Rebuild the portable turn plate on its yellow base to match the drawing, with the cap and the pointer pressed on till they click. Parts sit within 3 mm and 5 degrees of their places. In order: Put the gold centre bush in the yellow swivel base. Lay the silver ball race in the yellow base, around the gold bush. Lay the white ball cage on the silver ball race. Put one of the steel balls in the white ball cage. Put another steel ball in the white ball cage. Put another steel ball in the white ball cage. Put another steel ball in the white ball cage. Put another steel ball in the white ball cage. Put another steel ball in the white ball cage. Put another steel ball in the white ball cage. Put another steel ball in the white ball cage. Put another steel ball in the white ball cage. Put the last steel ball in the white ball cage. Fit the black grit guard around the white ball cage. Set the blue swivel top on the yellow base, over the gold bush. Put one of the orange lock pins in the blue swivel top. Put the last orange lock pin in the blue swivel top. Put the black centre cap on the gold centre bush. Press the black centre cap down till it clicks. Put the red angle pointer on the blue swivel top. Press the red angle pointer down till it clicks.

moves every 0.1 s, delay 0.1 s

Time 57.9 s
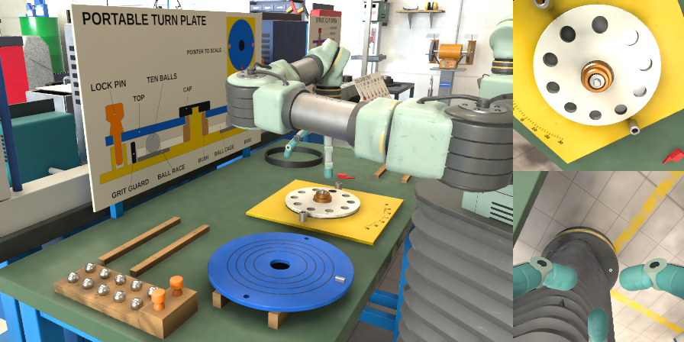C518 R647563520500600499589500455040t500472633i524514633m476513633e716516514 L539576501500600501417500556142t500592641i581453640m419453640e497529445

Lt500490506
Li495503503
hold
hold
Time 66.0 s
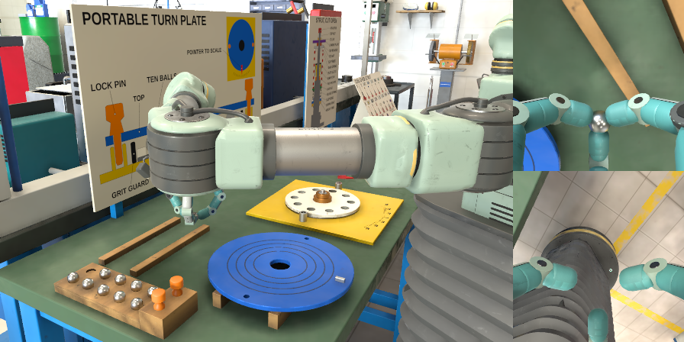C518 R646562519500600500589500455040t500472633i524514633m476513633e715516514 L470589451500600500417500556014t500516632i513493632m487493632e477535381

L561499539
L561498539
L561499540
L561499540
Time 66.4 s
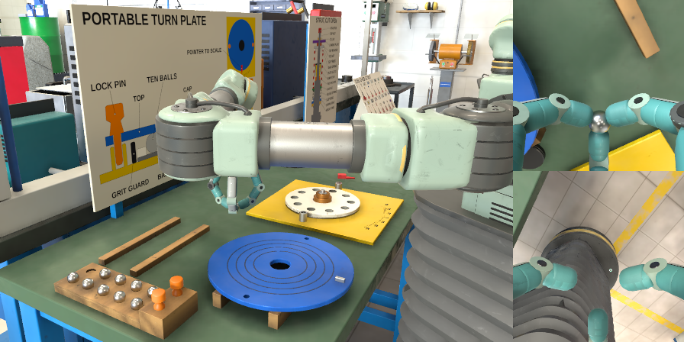C518 R646563520500600500589500455040t500472633i524514633m476513633e715516514 L490589464500600500417500556014t500516632i513493632m487493632e477535395

L561499540
L560498540
L560498540
L561498540
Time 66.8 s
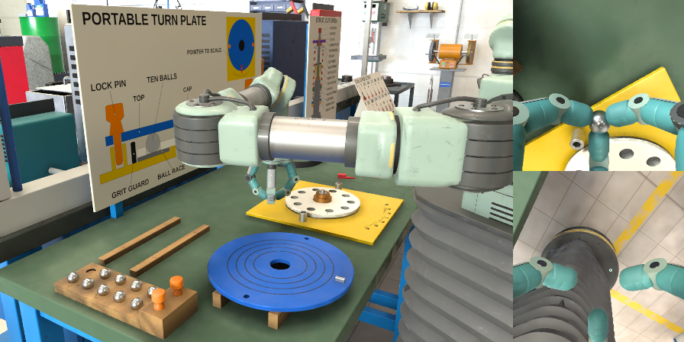C518 R647563520500600500589500455040t500472633i524514633m476513633e715516514 L509589477500600500417500556014t500516632i513493632m487493632e480536413

L561499540
L561499539
L560499539
L560499539
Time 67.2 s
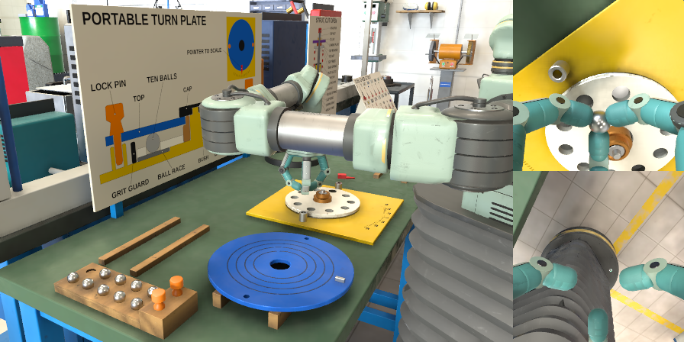C518 R647563520500600500589500455040t500472633i524514633m476513633e716516514 L531589492500600500417500556014t500516632i513493632m487493632e491537438

L559500539
L556503536
L543512527
L528522517
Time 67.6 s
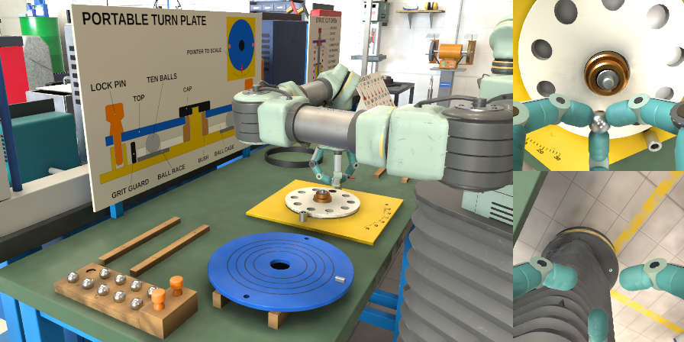C518 R647563520500600500589500455040t500472633i524514633m476513633e716516514 L548590503500600499417500556014t500516632i513493632m487493632e501538451

L513524507
L505521502t500497498i496503497m505503497
L501513500t500499499i499501499m502501499
Lt500501500i501500500m499500500
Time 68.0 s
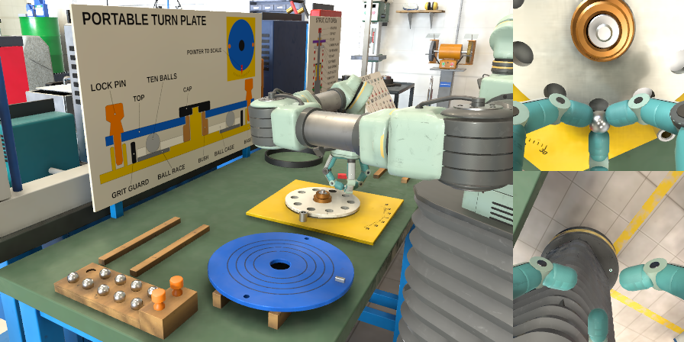C518 R647563520500600500589500455040t500472633i524514633m476513633e715516514 L555597508500600500417500556014t500516632i513493632m487493632e507542456

Lt500502500i502499500m498499500
Lt500503500i503498500m497498500
hold
Li502498500
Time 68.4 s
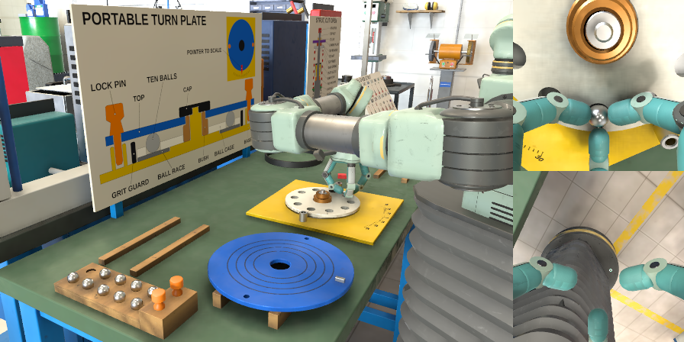C518 R647563520500600499589500455040t500472633i524514633m476513633e716516514 L555599508500600500417500556019t500518632i515492632m485492632e507544456

Lm499499500
Li501499500
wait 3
L499499498
L498499498
hold
hold
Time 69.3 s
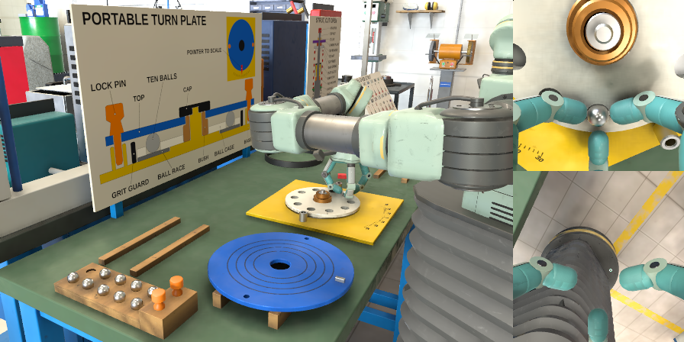C518 R647563520500600499589500455040t500472633i524514633m476513633e716516514 L555599508500600500417500556023t500520632i517490632m483490633e507544456

hold
L499491498
L497483497
L489475491500499500500
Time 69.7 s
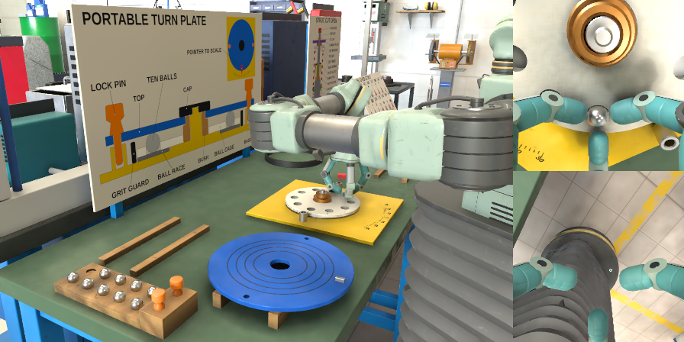C518 R647563520500600499589500455040t500472633i524514633m476513633e716516514 L554597507500600500417500556023t500520632i517490632m483490633e506542456

L479472483500497500500
L464478473500495500500
L451487464500494499500
L443494458500494499500
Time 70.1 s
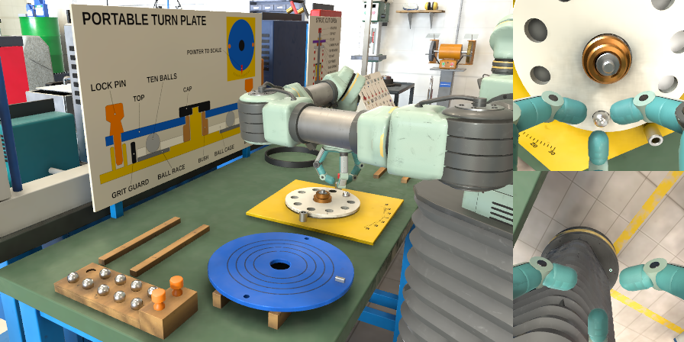C518 R647563520500600499589500455040t500472633i524514633m476513633e716516514 L547590502500600500415500553023t500520632i517490632m483490633e502538451

L440497456500494500500e461503443
L440498455500493500500
L440499455500493500500
L440499455500493500500
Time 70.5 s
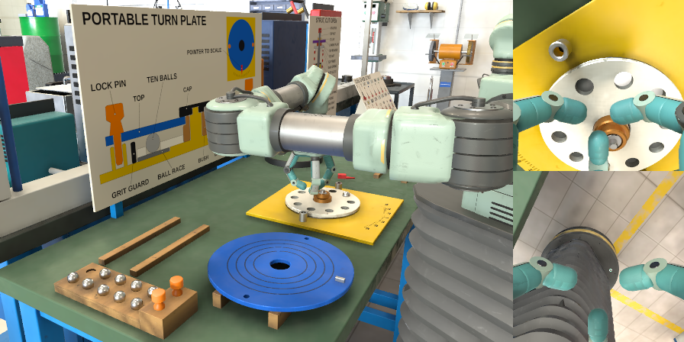C518 R647562520500600499589500455040t500472633i524514633m476513633e716516514 L528590489501600501412501547023t500520632i517490632m483490633e489538434

L440499455499493500500
L440499454499493500500
L439499455499493500500
L439499455500493501500
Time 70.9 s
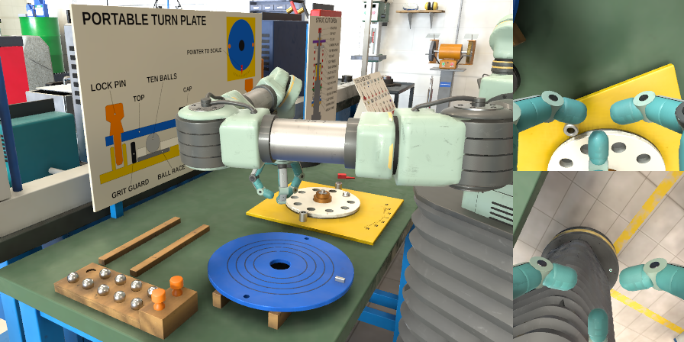C518 R647563520500600499589500455040t500472633i524514633m476513633e716516514 L508590475501600500408501540023t500520632i517490632m483490633e480538413

L439499455500493501500
L440499455500493501500
L440499455500493500500
L440499455500493500500
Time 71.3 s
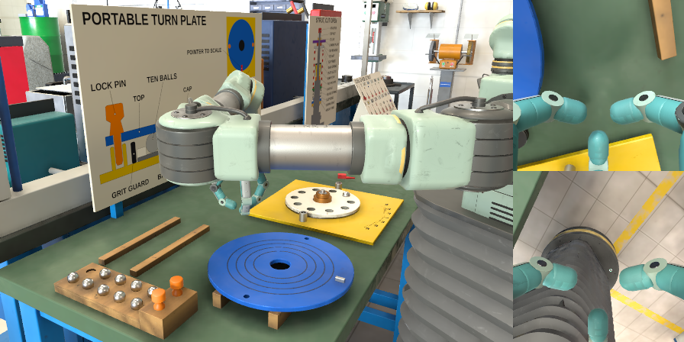C518 R647562519500600500589500455040t500472633i524514633m476513633e716516514 L486590459501600500405501532023t500520632i517490632m483490633e477537389

L440498455500493500500
L440498455500493501500
L440498456500493501500
L440499456500493501500
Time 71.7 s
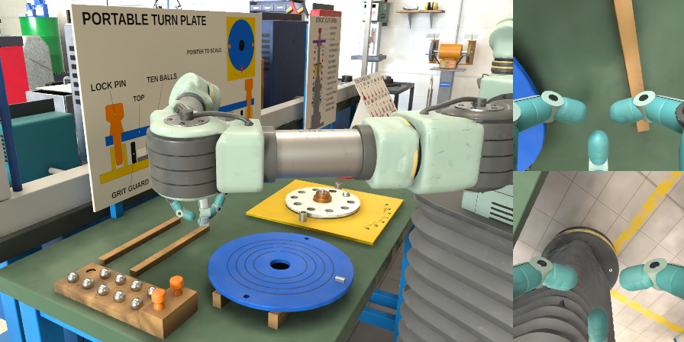C518 R646562519500600500589500455040t500472633i524514633m476513633e716516514 L466590446501600501403501524023t500520632i517490632m483490633e478536376

L440499456500493500500
L441499455500493500500
L441499455499493501500
L441499455499493501500
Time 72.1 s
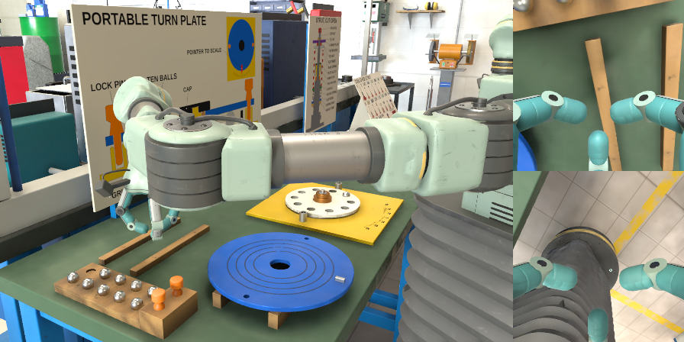C518 R646562519500600500589500455040t500472633i524514633m476513633e716516514 L449590434502600501402501518023t500520632i517490632m483490633e479536370

L441499456500494501500
L444499458500494501500
L450500462500494501500
L462503470
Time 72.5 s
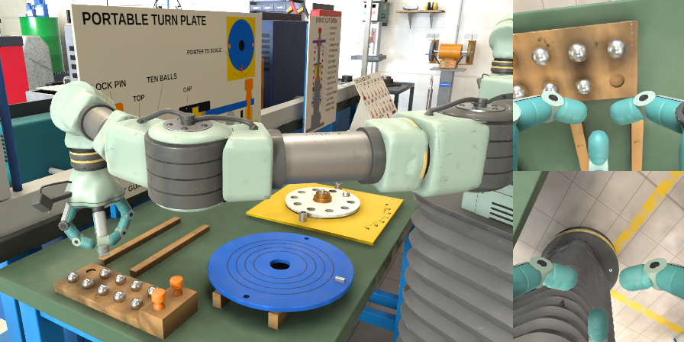C518 R646562519500600500589500455040t500472633i524514633m476513633e716516514 L430590420501600501401501511023t500520632i517490632m483490633e479535369

L474506479500497501500
L486506488
hold
hold
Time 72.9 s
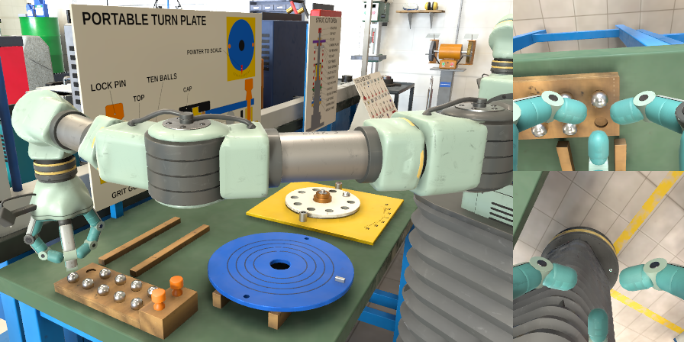C518 R646562519500600500589500455040t500472633i524514633m476513633e715516514 L421592413501600501400501507023t500520632i517490632m483490633e478536372

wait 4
L502498500
hold
L503497500
hold
L502498500
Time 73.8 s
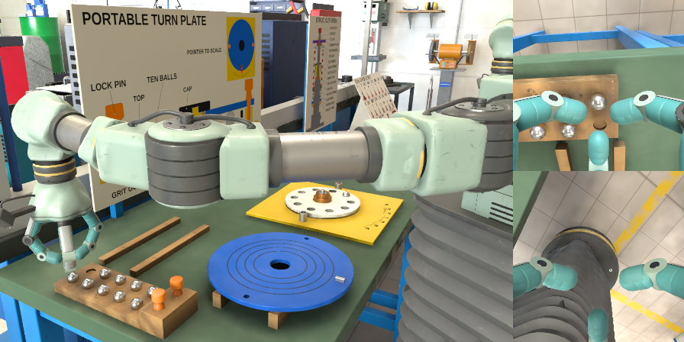C518 R646562519500600500589500455040t500472633i524514633m476513633e715516514 L421592413501600501400501507023t500520632i517490632m483490633e478536372

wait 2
L502503501
L502508501
L502516501
L502520501
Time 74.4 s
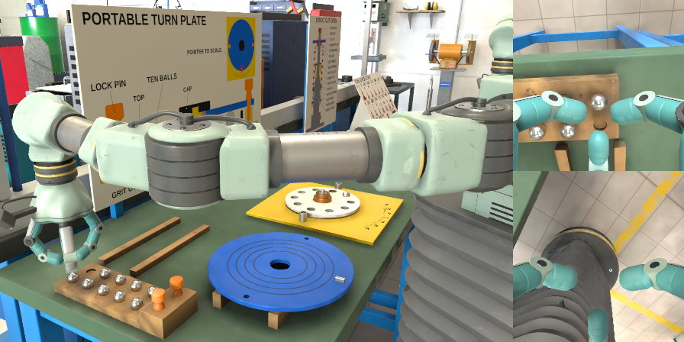C518 R646562519500600500589500455040t500472633i524514633m476513633e715516514 L421593414501600501400501507023t500520632i517490632m483490633e478536372

L502520501
L502516500
L502510500
hold
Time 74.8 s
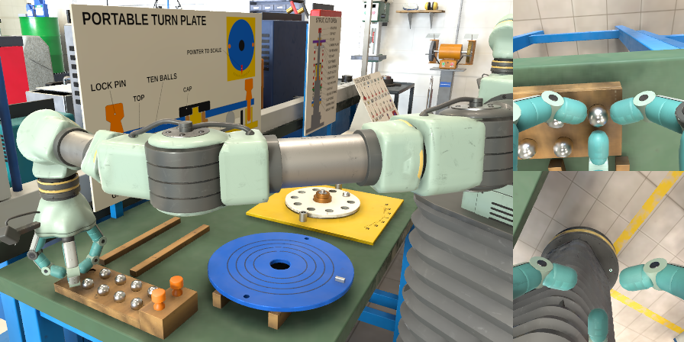C518 R646562519500600500589500455040t500472633i524514633m476513633e715516514 L421600414501600500400501507023t500520632i517490632m483490633e478538372

hold
Lt500496501i497501501m503502501
Li496502501m504502501
Lt500496500m504502500
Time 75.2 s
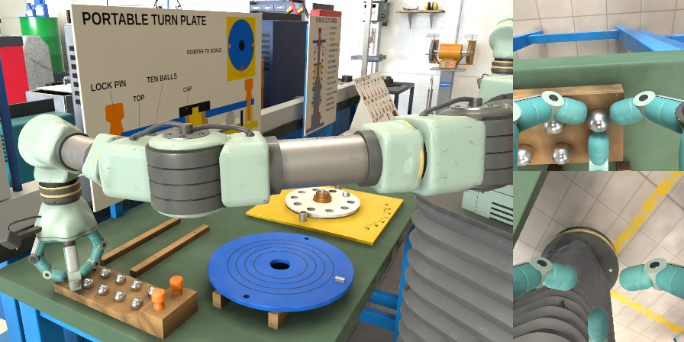C518 R646562519500600500589500455040t500472633i524514633m476513633e715516514 L422601414501600501400500507022t500519632i517491632m484491632e478539372

Lt500501500i499500500m505503500
Li501500500m505503500
Lt500499499i497502499m502501499
Lt500496498i494503497m503502497
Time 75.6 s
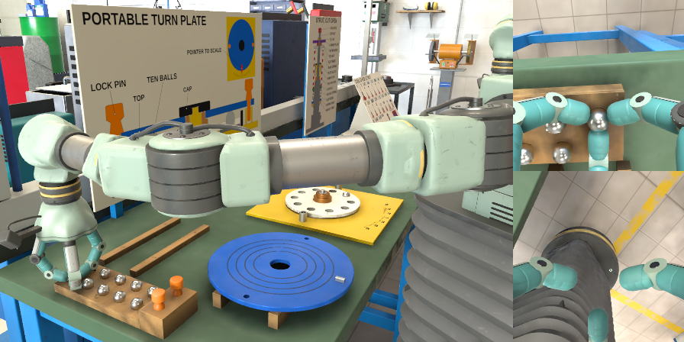C518 R646562519500600500589500455040t500472633i524514633m476513633e715516514 L422601414501600501400501507016t500518633i515492633m488493633e478539372

Lt500493497i491504495m505503495
Lt500494497
Li493504496
Li494505496
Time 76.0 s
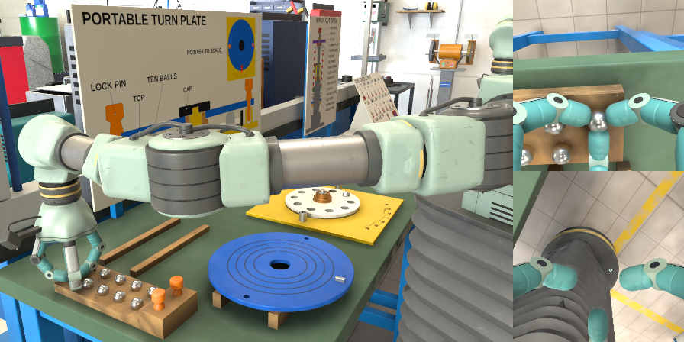C518 R646562519500600500589500455040t500472633i524514633m476513633e715516514 L421601414501600501400501507014t500516632i513492632m488494632e478539372

hold
hold
L501492499
L502484500
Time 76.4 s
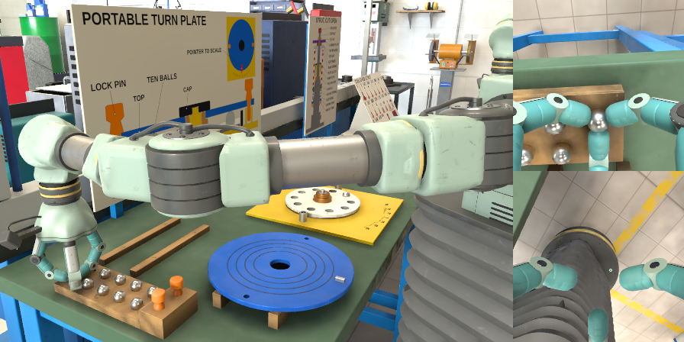C518 R646562519500600500589500455040t500472633i524514633m476513633e715516514 L422601414501600501400501507014t500515632i514492632m488494632e478539372

L504471502
L511463505
L527467516500499500500
L543478526
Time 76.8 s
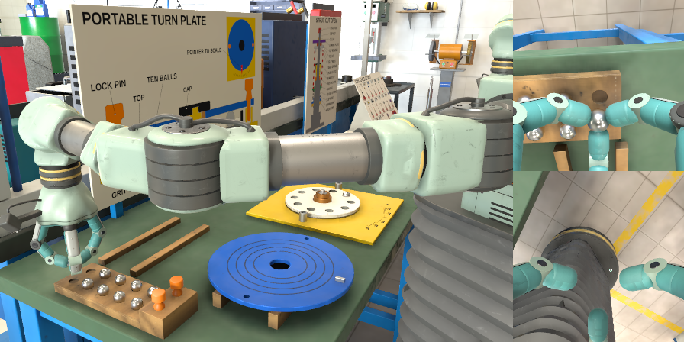C518 R646562519500600500589500455040t500472633i524514633m476513633e715516514 L423593415501600501400500507014t500516632i514492632m488493632e478537371

L555489534
L561495537500499500500
L563497538500498500500
L564498538
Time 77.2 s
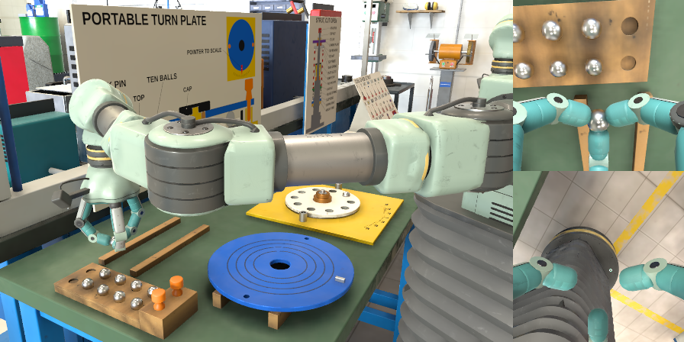C518 R646562519500600500589500455040t500472633i524514633m476513633e715516514 L442590427500600500400500506014t500516632i514492632m488493632e479536367

Re499501501 L564498538500498499500e497499512
L564499539
L564499539500499499500
L564499539500499499500
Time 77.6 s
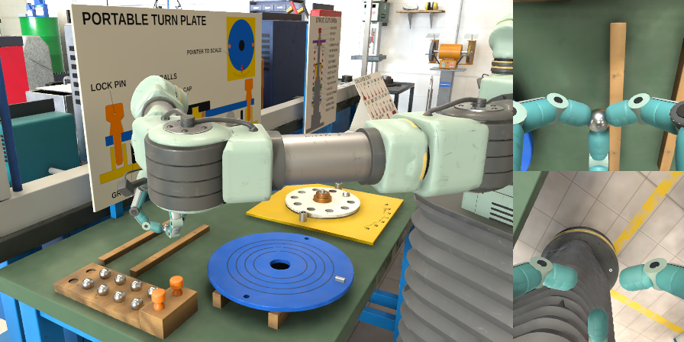C518 R646562519500600500589500455040t500472633i524514633m476513633e715516514 L460590438500600500400500504014t500516632i514492632m488493632e479536369

L564498538
L564498538500498499500
L563498538
L563499538i494506496m505503497
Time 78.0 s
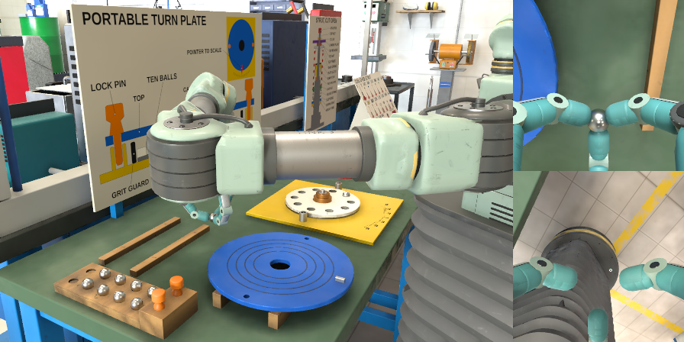C518 R646562520500600500589500455040t500472633i524514633m476513633e715516514 L480589451500600500400500503014t500516632i514492632m488493632e477537379

L563499538500499500500
L563499538
L563498538501498500500
L563499538
